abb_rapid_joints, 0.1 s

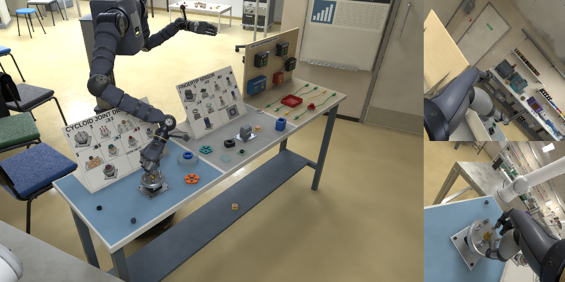R joints 3 62 -30 78 23 -90 117, 309 -645 85, -21 -14 -97, -26 -95 19, 19, tips 17 23 107, 17 71 108, 7 43 74, -10 40 66, -22 40 59. L joints -10 32 8 138 58 -36 70, 460 166 465, 35 -93 -7, -94 -35 -6, 96, tips 15 12 123, 21 -106 124, 4 -106 125, -13 -107 122, -28 -104 102. Torso joints 936. Base. Camera 636 -1690 963, -6 83 -56, 100 8 1
T_ROB_R: MoveAbsJ [2.8,62.1,-29.9,78.4,23.1,-90.2,117.3], vmax, fine, tool0;
T_ROB_R: g_MoveTo 18.8;
T_ROB_R: Set_thumb [17.0,23.1,106.6];
T_ROB_R: Set_index [17.1,70.5,108.2];
T_ROB_R: Set_middle [6.5,43.3,73.8];
T_ROB_R: Set_ring [-10.2,40.3,65.7];
T_ROB_R: Set_little [-21.9,39.7,58.9];
T_ROB_L: MoveAbsJ [-9.5,31.7,7.8,137.8,57.7,-36.5,70.5], vmax, fine, tool0;
T_ROB_L: g_MoveTo 96.0;
T_ROB_L: Set_thumb [15.0,12.0,123.1];
T_ROB_L: Set_index [21.1,-105.6,124.2];
T_ROB_L: Set_middle [4.0,-106.2,125.3];
T_ROB_L: Set_ring [-12.6,-106.9,121.5];
T_ROB_L: Set_little [-28.2,-104.4,102.2];
Set_torso [935.7];
Set_base [0.0,0.0,0.0];

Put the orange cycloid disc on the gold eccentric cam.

T_ROB_R: MoveAbsJ [6.1,62.2,-31.5,80.0,23.2,-89.3,115.6], vmax, fine, tool0;
T_ROB_R: g_MoveTo 30.8;
T_ROB_R: Set_thumb [15.6,17.0,108.2];
T_ROB_R: Set_index [15.6,77.1,109.2];
T_ROB_R: Set_middle [6.5,43.3,74.0];
T_ROB_R: Set_ring [-10.2,40.3,65.8];
T_ROB_R: Set_little [-21.6,39.7,58.8];
T_ROB_L: MoveAbsJ [-9.4,31.7,7.6,137.6,57.8,-36.3,70.3], vmax, fine, tool0;
